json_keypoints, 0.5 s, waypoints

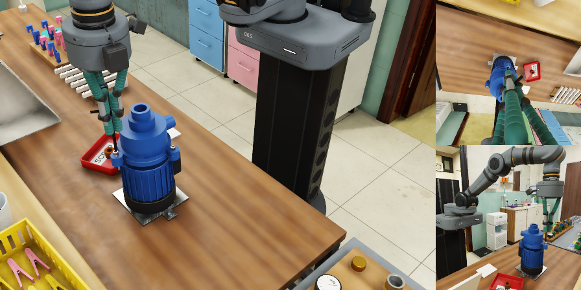R 677 70 230, 1 1 -100, 74 -67 0, 4. Base. Camera 1048 639 732, -58 -50 -64, -66 75 1
{"arm": {"points": [676.1, 69.0, 349.7, 668.2, 77.7, 229.7, 685.9, 61.7, 229.7]}, "base": [0.0, 0.0, 0.000]}

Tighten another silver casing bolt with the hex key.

{"arm": {"points": [675.5, 68.5, 348.7, 668.2, 64.1, 228.6, 686.2, 72.8, 228.9]}, "base": [-0.1, -0.4, 0.000]}
